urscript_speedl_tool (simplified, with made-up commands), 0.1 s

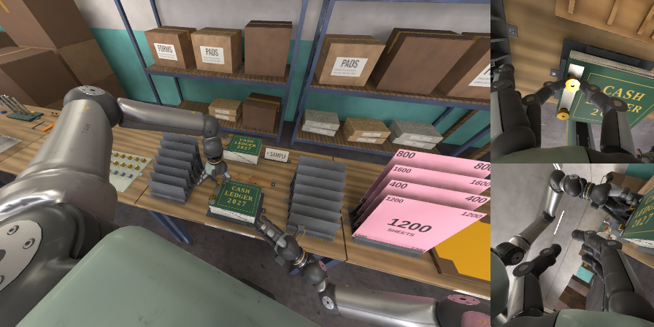R 56 558 213, -76 -41 50, -12 85 51, 32, tips 0 -27 146, 23 9 146, 0 23 147, -23 23 147. L -123 638 452, 0 100 0, 100 0 -9, 18, tips 0 19 144, 23 -90 139, 0 -16 145, -23 -92 138. Base. Camera 750, 0 75 66, 100 0 0

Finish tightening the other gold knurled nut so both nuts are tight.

right: speedl(in_tool([0.000, 0.000, 0.000, 0.00, 0.00, 0.00]), a=5)
right: rq_move(191)
right: set_thumb([0.000, 0.000, 0.000])
right: set_index([0.000, 0.000, 0.000])
right: set_middle([0.000, 0.000, 0.000])
right: set_ring([0.000, 0.000, 0.000])
left: speedl(in_tool([0.000, 0.000, 0.000, 0.00, -0.01, 0.27]), a=5)
left: rq_move(249)
left: set_thumb([0.000, 0.000, 0.000])
left: set_index([0.000, 0.013, 0.007])
left: set_middle([0.000, 0.000, 0.000])
left: set_ring([0.000, 0.015, 0.012])
set_base([0.000, 0.000, 0.00])
